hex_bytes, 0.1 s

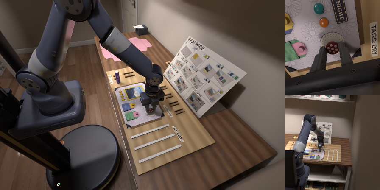R 51 548 428, 0 100 0, 94 0 35, 28. Base. Camera 594, 1 72 70, 100 -1 0

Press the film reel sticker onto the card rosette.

7FD805805800800800C4B800800800
